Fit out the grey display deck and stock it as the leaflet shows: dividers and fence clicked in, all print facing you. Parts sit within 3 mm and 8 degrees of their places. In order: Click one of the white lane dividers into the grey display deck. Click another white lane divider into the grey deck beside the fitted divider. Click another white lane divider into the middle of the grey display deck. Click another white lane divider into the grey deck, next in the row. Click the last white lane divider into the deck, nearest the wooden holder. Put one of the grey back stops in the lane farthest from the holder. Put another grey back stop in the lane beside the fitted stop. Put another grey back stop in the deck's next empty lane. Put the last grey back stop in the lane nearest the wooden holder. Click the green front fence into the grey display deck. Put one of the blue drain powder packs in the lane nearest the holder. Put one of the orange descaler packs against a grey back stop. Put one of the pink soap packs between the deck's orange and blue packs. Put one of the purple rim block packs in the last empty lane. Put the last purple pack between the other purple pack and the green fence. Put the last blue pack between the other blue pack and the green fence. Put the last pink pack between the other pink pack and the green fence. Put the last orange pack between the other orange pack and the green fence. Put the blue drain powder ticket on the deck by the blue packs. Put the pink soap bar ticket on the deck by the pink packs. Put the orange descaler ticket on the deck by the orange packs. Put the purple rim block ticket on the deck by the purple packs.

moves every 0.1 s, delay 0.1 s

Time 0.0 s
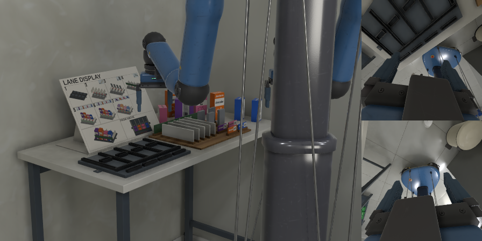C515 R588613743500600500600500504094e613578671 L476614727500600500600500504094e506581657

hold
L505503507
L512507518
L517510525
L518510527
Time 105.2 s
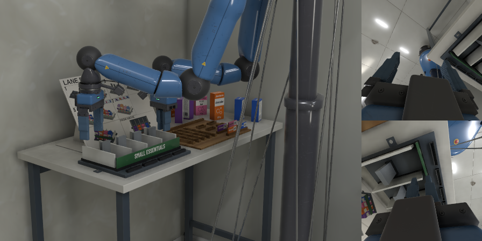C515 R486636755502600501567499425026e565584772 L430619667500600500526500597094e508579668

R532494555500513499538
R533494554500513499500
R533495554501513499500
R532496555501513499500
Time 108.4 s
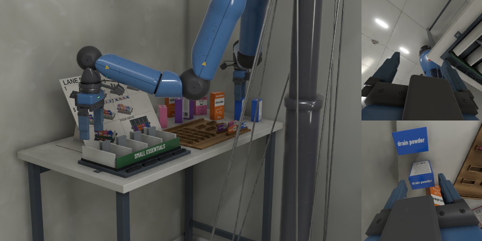C515 R566640885500600500465500406072e566577806 L430619667500600500526500597094e508579668

R500505500
hold
hold
R500500500
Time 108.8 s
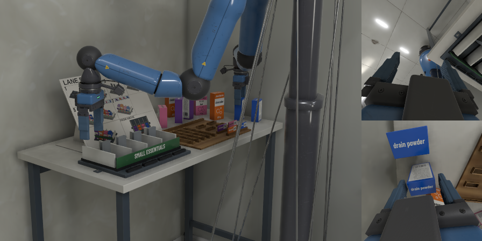C515 R566642885500600500465500406065e566577806 L430619668500600500526500597094e508579668

hold
hold
hold
R500498500
R500489500
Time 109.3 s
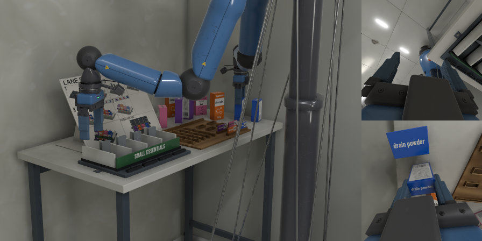C515 R566642885500600500465500406052e566577806 L430619667500600500526500597094e508579668

R500480499
R497477495500497500500
R492477488500492500500
R483480476500483500500
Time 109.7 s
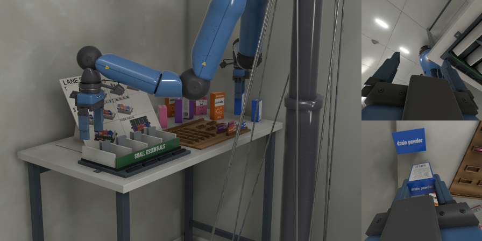C515 R565634884500600500468500405052e566578804 L430619668500600500526500597094e508579668

R475483464500475500500
R469485456499470501500
R467487452499466501500
R466490450499464501500
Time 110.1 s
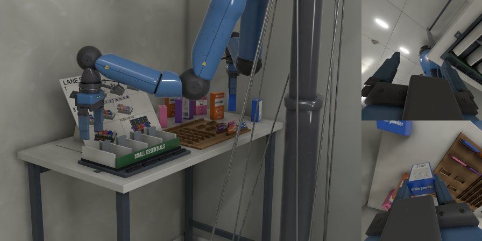C515 R554626867499600500508500400052e564582791 L430619668500600500526500597094e508579668

R466492450499464501500
R466492450500463501500
R466493450500463502500
R466494449499462502500
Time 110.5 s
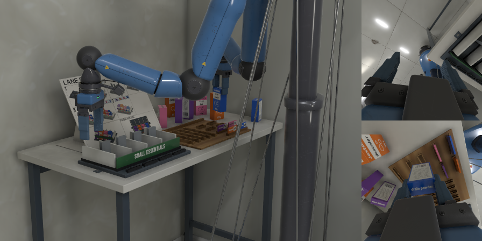C515 R537622842498600500566501425052e566584770 L430619667500600500526500597094e508579668

R466494449500461502500
R467495449501461502500
R467496448500461502500
R467496448500460502500
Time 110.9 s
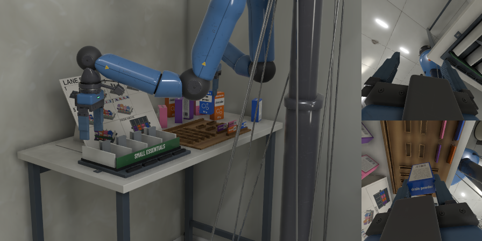C515 R524620822497600500595503468052e573583762 L430619667500600500526500597094e508579668

R467497448501459502500
R467497448501460503500
R466498448501461503500
R465498449501463502500
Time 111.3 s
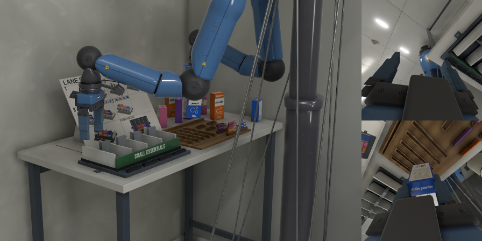C515 R510618799494600500596506528052e581582763 L430619667500600500526500597094e508579668

R464499450502465501500
R461499452501471500500
R458499455500477498500
R458501460500484497500
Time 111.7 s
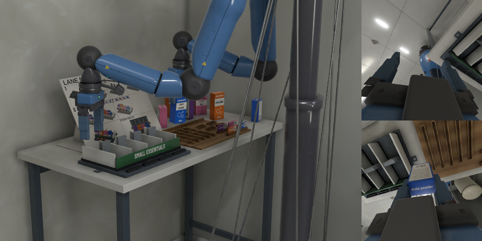C515 R494618777494600500571504570052e576583771 L430618668500600500526500597094e508579668

R461504466500491497500
R470509475500496497500
R480513484500499498500
R489512492
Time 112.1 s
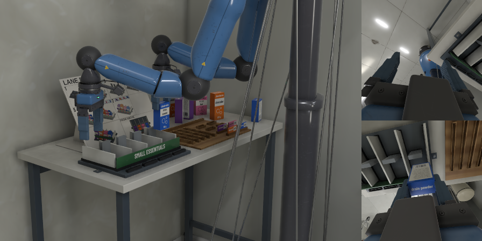C515 R479621764500600501562500578052e557583771 L430619667500600500526500597094e508579668

R496508498
R499504500
hold
hold
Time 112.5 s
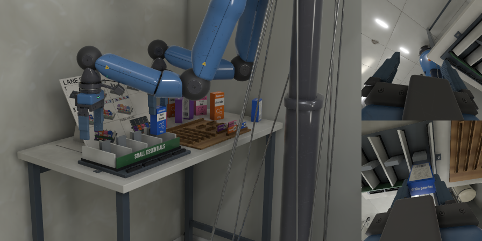C515 R477624763500600500562500578052e555583771 L430619668500600500526500597094e508579668

hold
R499509501
R498519503500501500500
R498526503
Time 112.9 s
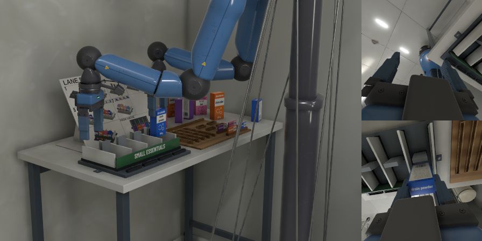C515 R477627763500600500562500578052e555583771 L430619667500600500526500597094e508579668

R499528501
R500522500
R501513500
R501506500
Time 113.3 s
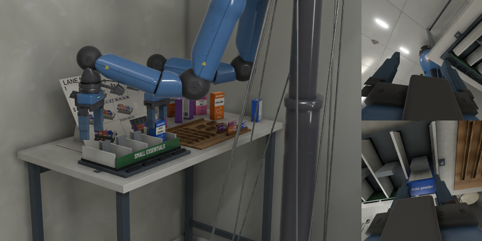C515 R476639764500600500563500578052e556583771 L430619668500600500526500597094e508579668

hold
hold
R500500500500500500510
R500500500500500500508
hold
